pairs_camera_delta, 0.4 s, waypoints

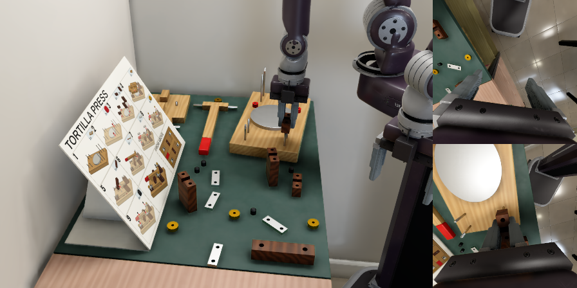R 189 -60 1234, 1 83 56, 96 14 -23, 21. L 346 74 864, 1 83 56, 73 38 -57, 94. Base. Camera 1602, -1 -83 -56

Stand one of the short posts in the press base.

R: position x=+0 y=+12 z=+8 rotation rx=-0.1 ry=+0.4 rz=+0.7 grip=-21 | L: position x=+1 y=+0 z=-1 rotation rx=+0.0 ry=+0.0 rz=+0.1 | base forward=+0 left=+0 turn_left=+0.1
